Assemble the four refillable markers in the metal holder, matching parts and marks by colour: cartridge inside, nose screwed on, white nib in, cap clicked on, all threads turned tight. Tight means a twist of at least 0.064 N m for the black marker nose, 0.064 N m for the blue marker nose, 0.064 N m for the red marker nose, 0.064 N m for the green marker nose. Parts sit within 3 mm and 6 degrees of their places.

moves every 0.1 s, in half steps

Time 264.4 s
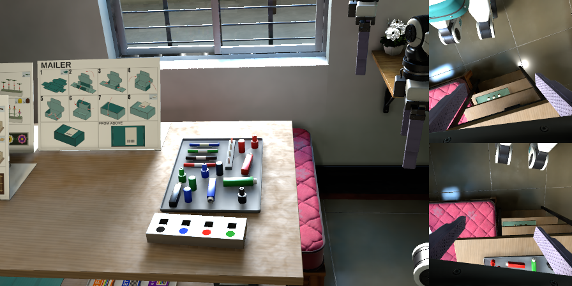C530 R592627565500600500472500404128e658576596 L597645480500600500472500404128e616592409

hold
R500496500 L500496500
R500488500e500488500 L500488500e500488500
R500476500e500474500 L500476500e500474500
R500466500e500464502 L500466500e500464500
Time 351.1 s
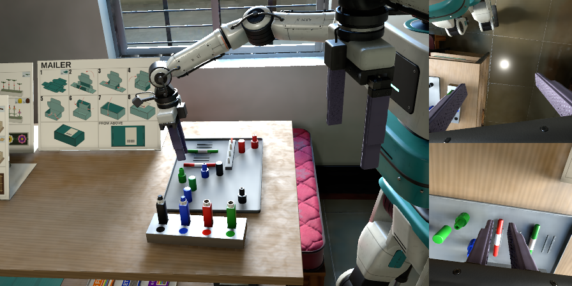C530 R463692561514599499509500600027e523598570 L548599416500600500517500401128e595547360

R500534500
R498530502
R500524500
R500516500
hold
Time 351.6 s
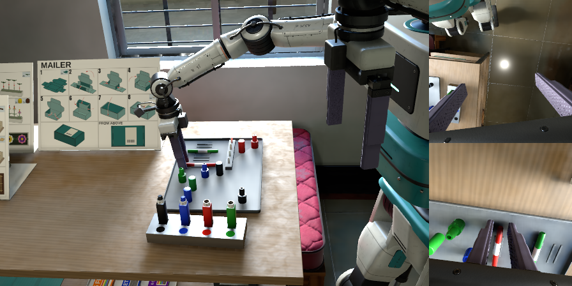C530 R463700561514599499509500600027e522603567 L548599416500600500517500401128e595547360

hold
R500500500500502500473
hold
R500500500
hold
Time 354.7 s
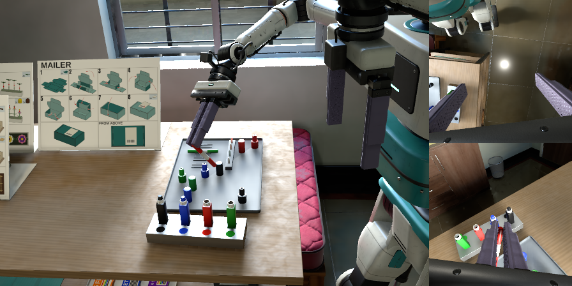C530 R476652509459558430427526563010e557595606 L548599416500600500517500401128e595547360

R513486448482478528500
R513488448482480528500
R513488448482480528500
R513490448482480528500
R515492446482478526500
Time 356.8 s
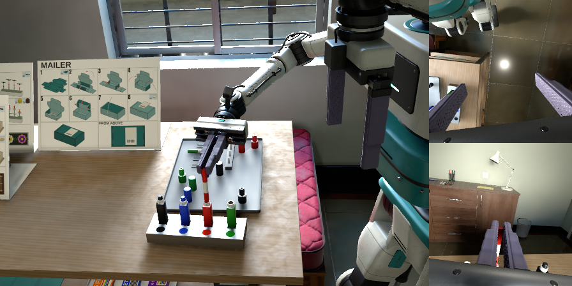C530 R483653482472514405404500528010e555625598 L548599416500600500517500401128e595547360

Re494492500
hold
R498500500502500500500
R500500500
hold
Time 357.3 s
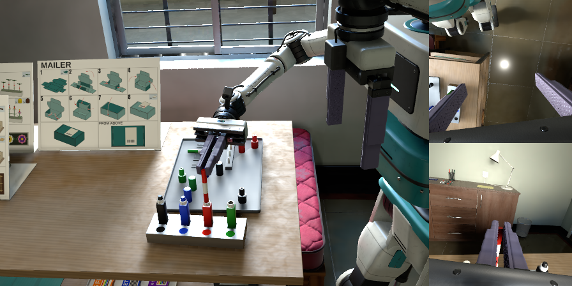C530 R483653482472514405404500528010e554624598 L548599416500600500517500401128e595547360

R500502500
R500518500
R500538500
R500550500
R500558500
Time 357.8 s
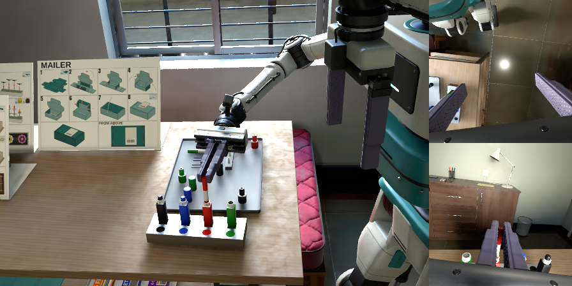C530 R483660482472514405404500528010e554628596 L548599416500600500517500401128e595547360

R500556500
R500548500
R502536500
R502524500
R500512500
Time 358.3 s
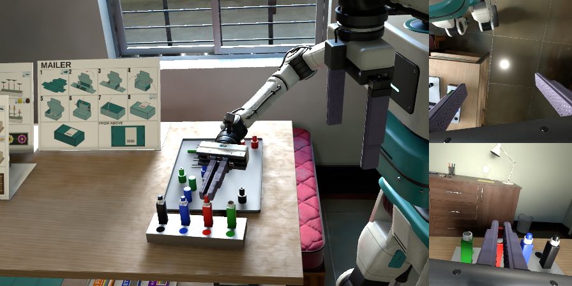C530 R483672482472514405404500528010e555635592 L548599416500600500517500401128e595547360

hold
hold
hold
R500500500500500500514
hold
hold
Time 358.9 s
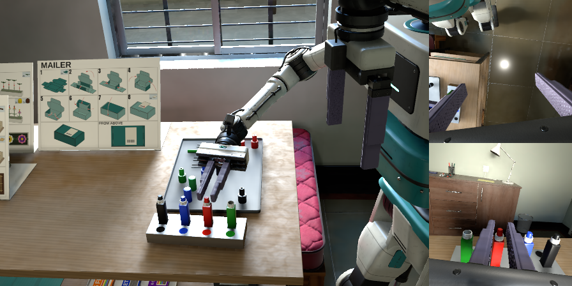C530 R483672482472514405404500528024e555635592 L548599416500600500517500401128e595547360

hold
R498492512502502496500
R494476530506510488500
R491472548512516482500
R489484560516520478500
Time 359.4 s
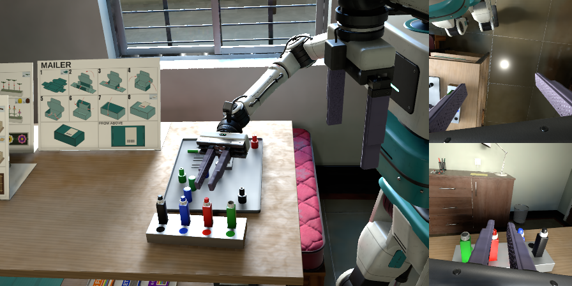C530 R482668490466524409407507537024e556627598 L548599416500600500517500401128e595547360

R487494568516520476503
R487498570516522474500
R487500568516522474500
R487502568516522474500
R487506570518522474500
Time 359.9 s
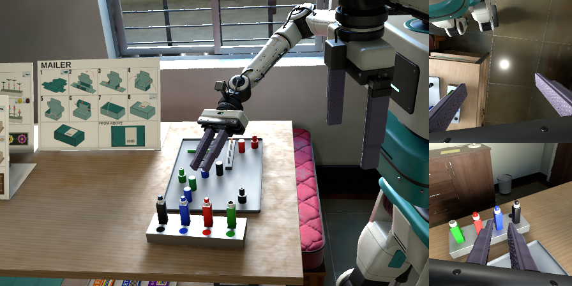C530 R478668509456547423421520557027e559607606 L548599416500600500517500401128e595547360

R487506570518522474500
R487506570516522472500
R485508570516524472500
R485510570518524472500
R485510570518524474500
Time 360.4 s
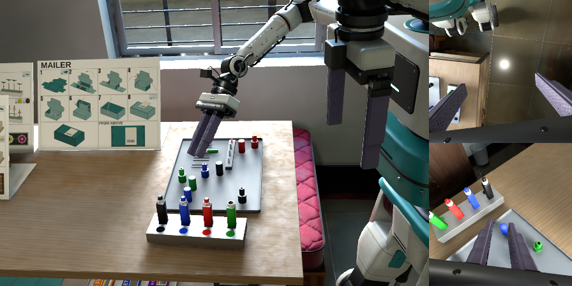C530 R474670528456569442441526576027e561595608 L548599416500600500517500401128e595547360

R485510572518524474500
R487512570518524474500
R487512568518522474500
R487514568516522474500
R487514568516522474500
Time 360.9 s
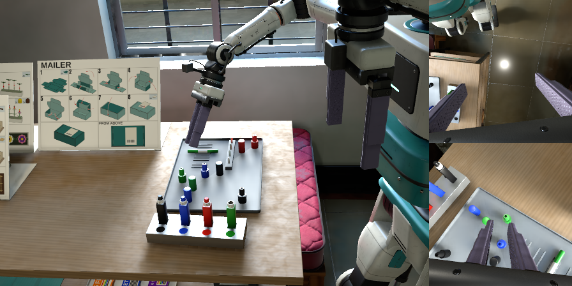C530 R471673548465587464466524591027e558593606 L548599416500600500517500401128e595547360

R487516568518522474500
R487518568518524474500
R487520568518524474500
R487524568518522474500
R487528570518522474500
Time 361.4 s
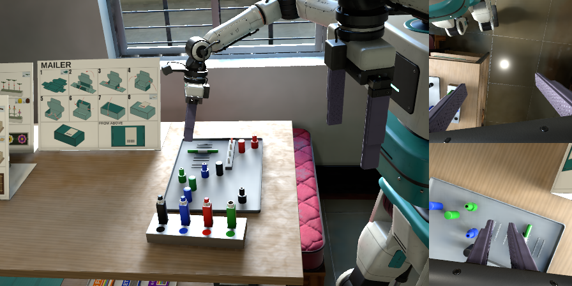C530 R467679567483597485491513599027e548590600 L548599416500600500517500401128e596547360

R487534568518522474500
R487538564518520476500
R489542552514518482500
R493546538510512488500
R496538522506506494500
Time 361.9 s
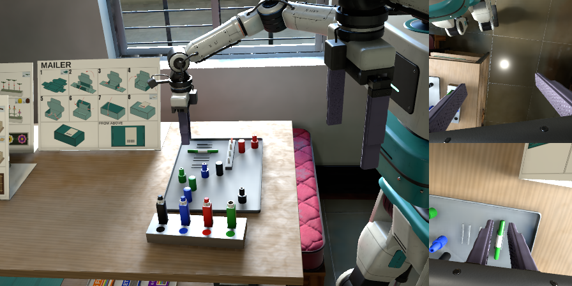C530 R464690580500600499508501600027e535595588 L548599416500600500517500401128e596547360

R498518508504502498500
hold
hold
hold
R500516500
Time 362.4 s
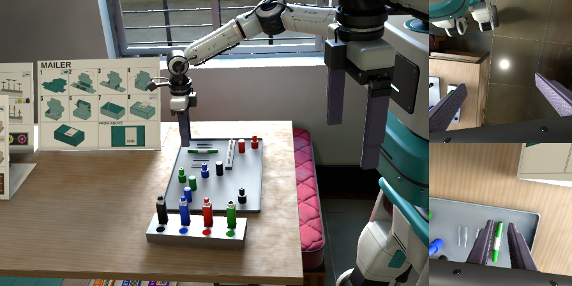C530 R464692581500600500509500600027e534596587 L548599416500600500517500401128e595547360

R500530500500502500500
R500534500
R500530500
R500524500
R500516500
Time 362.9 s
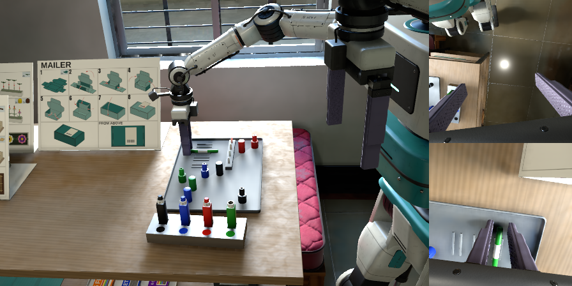C530 R464700581500600500510500600027e532600585 L548599416500600500517500401128e595547360

hold
R500502500
R500500500500500500473
hold
hold
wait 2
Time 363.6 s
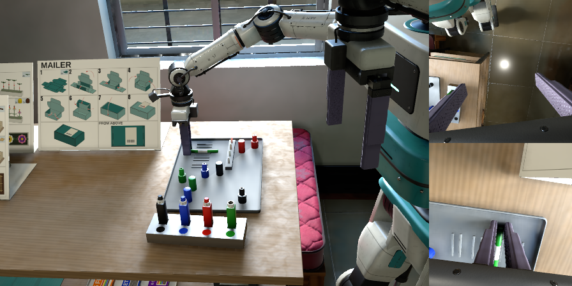C530 R464700581500600500510500600010e532601585 L548599416500600500517500401128e595547360

hold
hold
hold
R500468498498498502500e506472510
R502434492e518456524
R508416478492492508500e533456541
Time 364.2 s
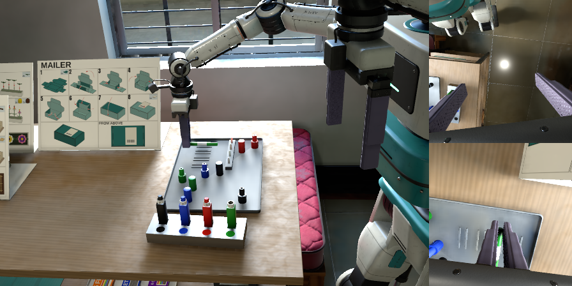C530 R464691579498600499508501600010e534596587 L548600416500600500517500401128e595547360

R515416460486486514500e551458553
R519424448482482518500
R521436440480478520500
R521446436480476522500
R519454436480478522500
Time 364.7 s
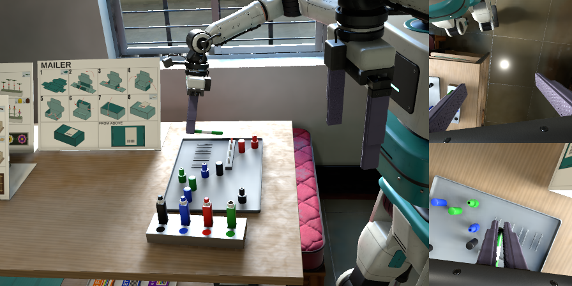C530 R470672564481596480487518598010e550589601 L548599416500600500517500401128e595547360

R519460438478478522500
R519464438478478522500
R521468438478478522500
R521470436480478522500
R519472436480476524500
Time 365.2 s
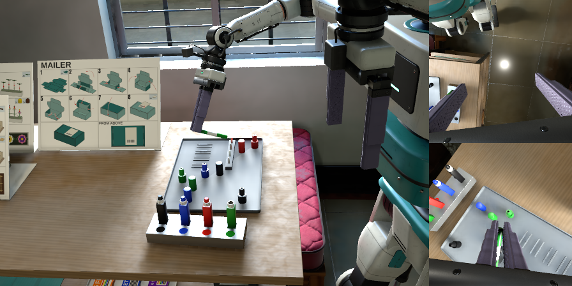C530 R475663547468584457462530587010e563592608 L548599416500600500517500401128e595547360

R521474438478476524500
R521476438478478522500
R521476438480478522500
R521478438480478522500
R519480438478478524500
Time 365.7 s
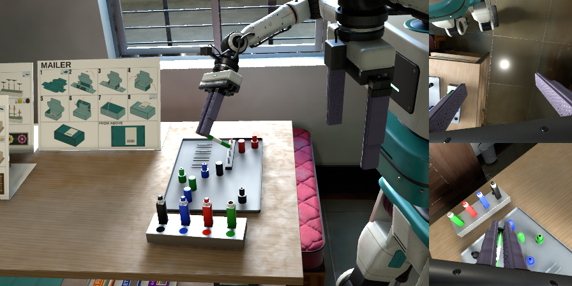C530 R481656530463566434437535570010e569595611 L548599416500600500517500401128e595547360

R521482436478476524500
R521482438480476524500
R521482436480476524500
R521482436480478522500
R519484438480478522500
